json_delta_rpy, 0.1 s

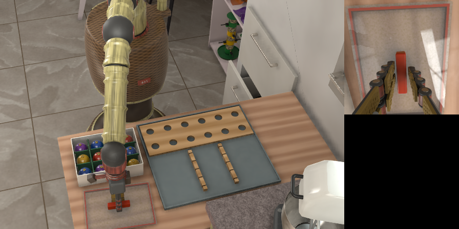R 757 -342 31, 0 0 -100, 97 -26 0, 26. Base. Camera 1717 -641 1557, -61 32 -73, 43 90 3

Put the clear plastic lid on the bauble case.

{"arm": {"grip": 0.00}}
